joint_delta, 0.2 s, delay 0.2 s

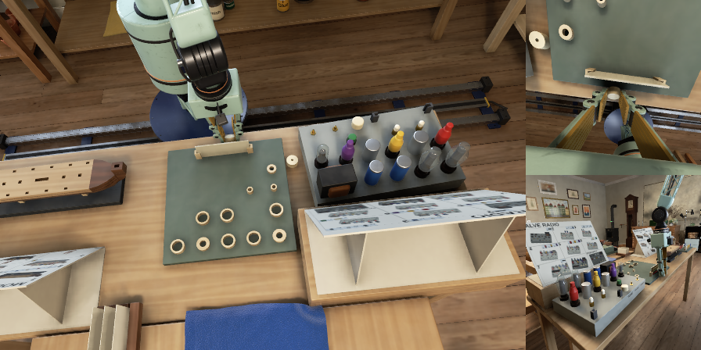R joints 19 35 127 6 25 14, 568 -172 39, -9 7 -99, -62 -79 0, 30. Torso joints 11. Base. Camera 1109 -458 880, -39 27 -88, 68 73 -8

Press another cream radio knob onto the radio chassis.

R499490497497513504470 B500500500
